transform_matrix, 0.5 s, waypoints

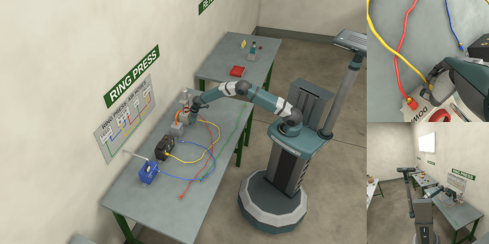R 320 -627 48, -37 -59 -72, 70 33 -63, 1, tips 19 35 107, 19 56 108, 6 45 63. Base. Camera 1258 541 1473, -42 -58 -70, -77 64 -7
matrix: -0.609 0.703 -0.367 0.320 0.737 0.330 -0.590 -0.627 -0.294 -0.630 -0.719 0.048; gripper: 0.001; thumb: 0.019 0.035 0.107; index: 0.019 0.056 0.108; middle: 0.006 0.045 0.063
base: 0.000 0.000 0.000

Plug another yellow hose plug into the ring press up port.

matrix: -0.608 0.705 -0.365 0.323 0.737 0.330 -0.590 -0.636 -0.296 -0.628 -0.720 0.054; gripper: 0.000; thumb: 0.022 0.061 0.088; index: 0.024 0.031 0.088
